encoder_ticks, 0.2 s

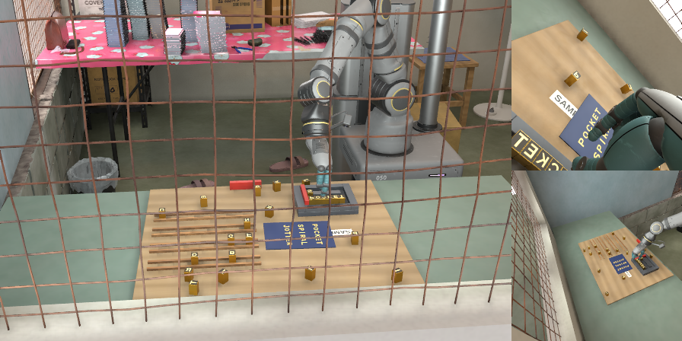R joints 76 16 35 110 27 31 -61, 428 -256 82, -1 -1 -100, 100 -6 -1, 12, tips 13 22 104, 13 57 105, 5 37 57. Torso joints 485. Base. Camera 1624 -495 743, -89 7 -45, 8 100 -1
2909,2228,2443,3297,2350,2404,1359,12,13,22,104,13,57,105,5,37,57,485,0,0,2048

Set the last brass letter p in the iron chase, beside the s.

2727,2307,2381,3191,2224,2367,1556,12,13,22,104,13,57,105,5,37,60,485,0,0,2048
